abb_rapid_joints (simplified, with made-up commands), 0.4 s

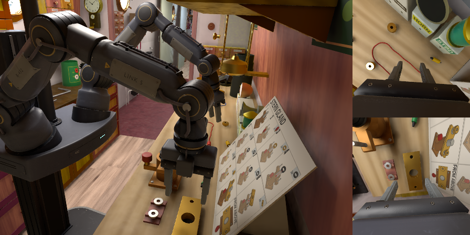R joints -8 54 -15 54 -9 72 -93, 631 -219 93, -1 0 -100, 100 10 -1, 71. L joints -2 39 -5 81 -33 52 60, 586 285 89, 18 17 -97, 69 -72 0, 45. Torso joints 543. Base. Camera 750 -629 453, -32 87 -38, 93 36 4
T_ROB_R: MoveAbsJ [-8.4,54.3,-14.7,54.4,-8.7,72.4,-93.3], v10, fine, tool0;
T_ROB_R: g_MoveTo 71.0;
T_ROB_L: MoveAbsJ [-2.2,39.4,-5.4,81.4,-33.5,51.8,59.6], v10, fine, tool0;
T_ROB_L: g_MoveTo 45.2;
Set_torso [542.9];
Set_base [0.0,0.0,0.0];

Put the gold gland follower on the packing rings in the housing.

T_ROB_R: MoveAbsJ [-7.5,56.8,-13.9,53.2,-9.1,70.7,-95.6], v60, fine, tool0;
T_ROB_L: MoveAbsJ [5.1,42.3,-9.5,75.8,-33.9,47.3,57.4], v300, fine, tool0;
Set_base [0.3,-0.2,0.0];
